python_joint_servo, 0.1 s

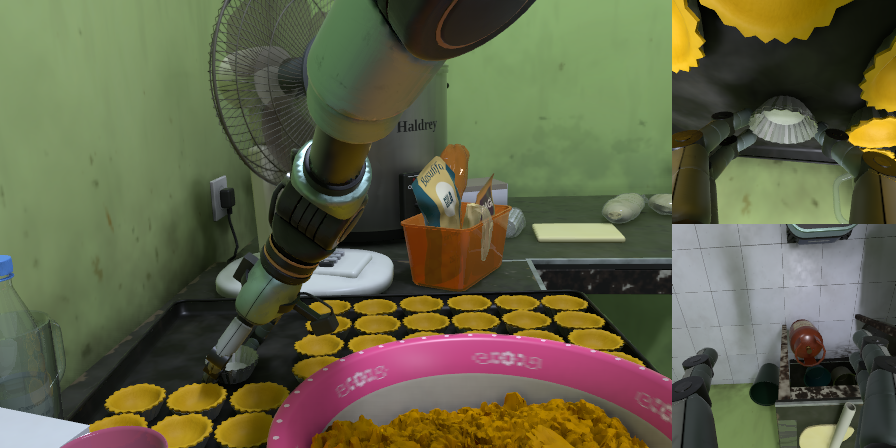R joints 27 0 88 0 -115 -90, 544 -237 982, 0 0 -100, 0 100 0, 126, tips 0 -75 146, 12 74 147, -12 74 147. L joints -27 61 70 26 -39 1, 299 768 850, 20 56 -81, -98 19 -10, 54, tips 0 36 146, 12 -36 146, -12 -35 147. Torso joints 834. Camera -350 526 1158, 96 16 -22, 15 -99 -5
right.servo_j([0.474, 0.001, 1.527, -0.001, -2.001, -1.572])
right.gripper.move(0.126)
right.move_thumb(0.000, -0.075, 0.146)
right.move_index(0.012, 0.074, 0.147)
right.move_middle(-0.012, 0.074, 0.147)
left.servo_j([-0.467, 1.057, 1.219, 0.458, -0.675, 0.026])
left.gripper.move(0.054)
left.move_thumb(0.000, 0.036, 0.146)
left.move_index(0.012, -0.036, 0.146)
left.move_middle(-0.012, -0.035, 0.147)
torso.move(0.834)

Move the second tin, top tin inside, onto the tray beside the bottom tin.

left.gripper.move(0.051)
left.move_thumb(0.000, 0.034, 0.145)
left.move_index(0.012, -0.034, 0.146)
left.move_middle(-0.012, -0.034, 0.147)
